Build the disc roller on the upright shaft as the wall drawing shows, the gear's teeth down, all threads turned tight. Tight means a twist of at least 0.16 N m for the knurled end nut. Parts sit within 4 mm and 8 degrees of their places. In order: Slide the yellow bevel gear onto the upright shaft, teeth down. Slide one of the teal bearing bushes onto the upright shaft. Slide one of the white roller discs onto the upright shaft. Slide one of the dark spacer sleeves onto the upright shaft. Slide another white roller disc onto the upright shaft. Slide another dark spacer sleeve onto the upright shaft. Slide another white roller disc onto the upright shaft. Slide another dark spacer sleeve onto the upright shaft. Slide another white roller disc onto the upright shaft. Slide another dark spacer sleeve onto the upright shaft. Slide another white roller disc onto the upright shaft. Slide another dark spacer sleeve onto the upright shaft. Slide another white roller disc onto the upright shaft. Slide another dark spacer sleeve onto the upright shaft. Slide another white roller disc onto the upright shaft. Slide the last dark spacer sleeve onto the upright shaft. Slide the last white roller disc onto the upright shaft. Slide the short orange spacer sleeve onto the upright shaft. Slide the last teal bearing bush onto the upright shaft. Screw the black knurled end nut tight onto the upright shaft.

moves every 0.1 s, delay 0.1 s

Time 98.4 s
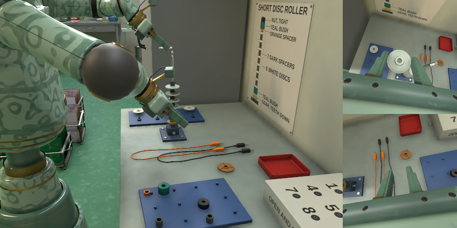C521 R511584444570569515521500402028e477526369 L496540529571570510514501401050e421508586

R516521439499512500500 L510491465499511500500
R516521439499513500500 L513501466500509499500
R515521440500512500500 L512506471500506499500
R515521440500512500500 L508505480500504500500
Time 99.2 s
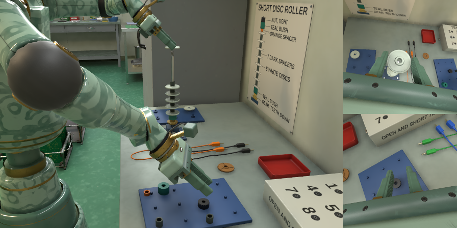C521 R524603394571570492488500401028e459523347 L502539510572570498497500400050e433507576

R502511485
R500506493
hold
hold
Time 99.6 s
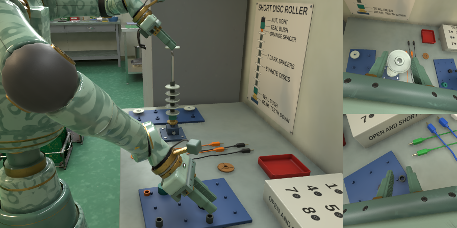C521 R525608388571570491486500401028e458523346 L502538510572570498497500400050e433507576

hold
hold
hold
R500499501
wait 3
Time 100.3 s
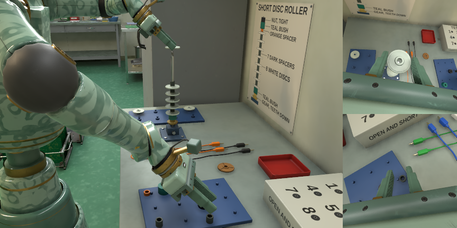C521 R525608388571570491486500401028e458523347 L503539510572570498497500400050e433507576

R499504500 L499501500
R499509500 L499504500
R499514500 L499509500
R499516500 L499513500
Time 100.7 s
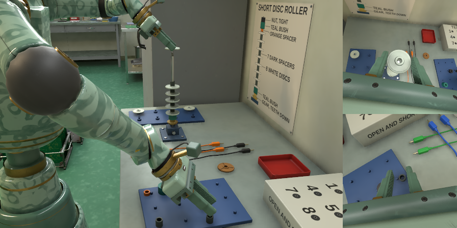C521 R525611388571569490486500401028e459524347 L502540510572570498497500400050e433508576

R500513500 L499517500
R499509501500500500484 L499522501
R499504500 L499531501
L500539500
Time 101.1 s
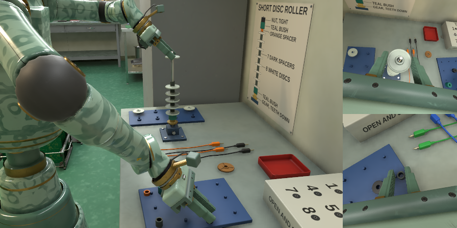C521 R525616388571569490486500401015e460528349 L502549511572570499498500400050e432512576

R500500500 L500539500
L500534500
R500500500500500500495 L499523500
R500499500 L499513500500500500513
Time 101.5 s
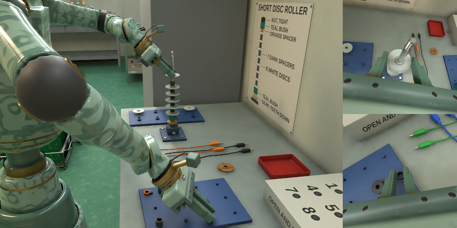C521 R525616388571570490486500401016e460528350 L502565511572570499498500400050e431522575

R500495500 L499505500
R499489501
R499480506500499500500
R498472513500498500500 L499499500
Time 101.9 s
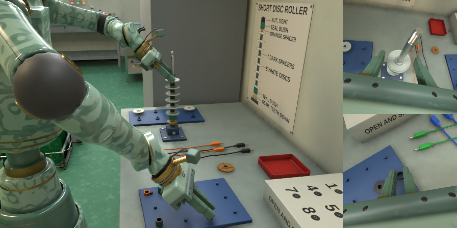C521 R525613389571570491487500401016e459527349 L502567510572570498498500400063e430525575

R495467527500496500500 L496496500
R493464540500493500500 L490493501
R492464547500492500500e511494508 L481491504499499500500
R492464550500492500500e515495512 L474493509500497500500
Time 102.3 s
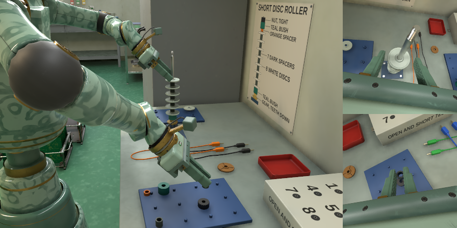C521 R523598402572570497495500400016e460523347 L499565511572570499498500400063e429524576

R492464551500491499500e517497515 L473505518500493500500
R491465551500491500500 L474519528500490500500
R491464552500491500500 L476528535500487500500
R491464551500492500500 L479532538500485500500
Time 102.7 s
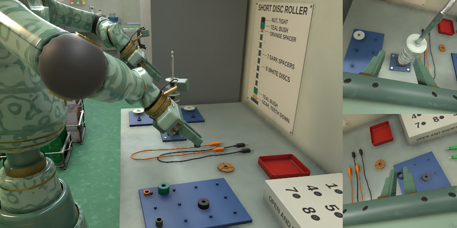C521 R519582425572570506508500400016e467521354 L488569520572569507510500400063e422526582

R491464550500492500500 L480535539501485500500
R491464551500491500500 L479536540501485500500
R491464552500491500500e524488536 L478536540500485500500
R491464551500492500500e523484539 L478535540500485500500
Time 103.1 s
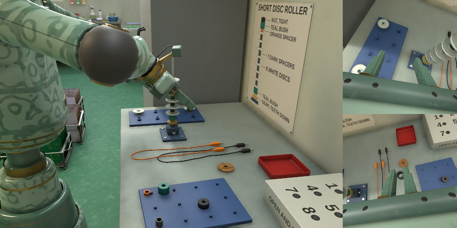C521 R515567447570570515522500402016e477519366 L479585538568569523532500405063e410533587

R490465550500492500500e520484540 L478534538500486500500
R490464551501491500500e517483541 L479534537501487500500
R491464551501491500500 L479532534501489501500
R490465550500491500500 L481529528500493500500
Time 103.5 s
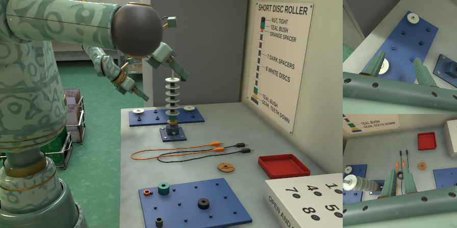C521 R511551470568570524534500406016e486512384 L469600554562569537551500414063e399536590

R490464551500491500500 L486521520500496500500
R490466550501491500500 L491513512
R490473548501490500500 L495506505e499497502
R490482545500489500500
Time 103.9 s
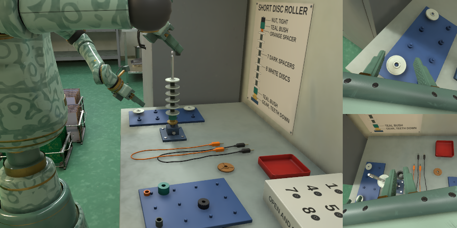C521 R507536492563570533547500412016e490503403 L464608562560569540556500417063e393537591

R491494539501490500500
R493503532501492499500
R495506521501495499500
R498505511501497500500
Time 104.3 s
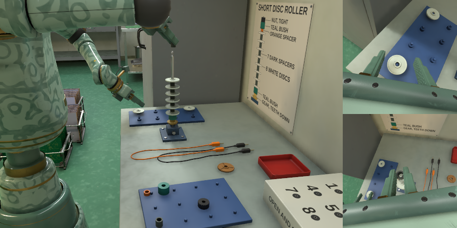C521 R503534509559570541558500419016e489502416 L464608562560569540556500417063e394537591

R500503504
R499501500500500500500
hold
hold
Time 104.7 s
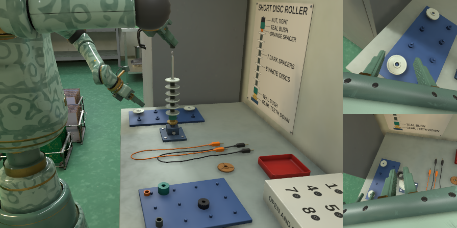C521 R503535510558569543559500419016e489503418 L464608562560569540556500417063e394537591

R500500500
hold
L500502500
R499502499 L500507500
R499505498 L499513499
R499508498 L499517499
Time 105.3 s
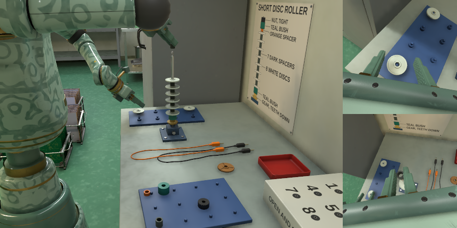C521 R503536510558569543559500419016e489504418 L464610562560569540556500417063e394537591

R500511499 L500517500
R500515500 L500513500
R499522500 L499507500500500500485
R499532500
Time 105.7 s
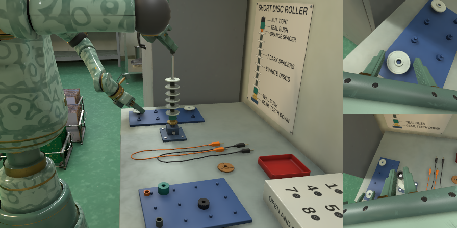C521 R503541510558569542559500419016e489507418 L464617562560569540556500417063e395541589

R499537499
R499538499
R499531499 L500500500500500500495
R499519500
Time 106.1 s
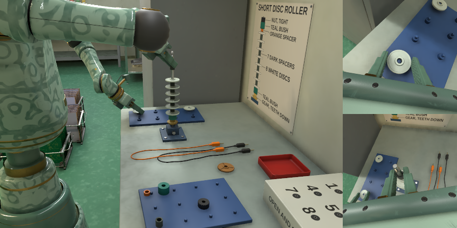C521 R503556510558570542559500419016e488516417 L464617562560569540556500417051e395541589

R499508500500500500512 L500497500
R499502500 L500493500
L501485498500501500500
L503474495500503500500
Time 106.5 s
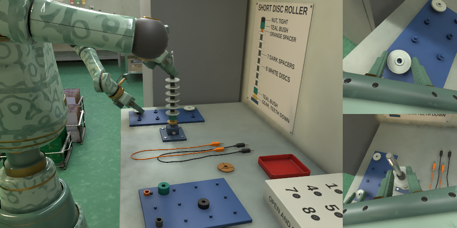C521 R503562510558569542559500419028e488520417 L464616562560569540556500417051e395540589

R498497498 L507465490500505500500
R495494496 L513460484500508500500
R490492489 L516458479500511500500
R484490480500501500500 L518456476500512500500e512481504
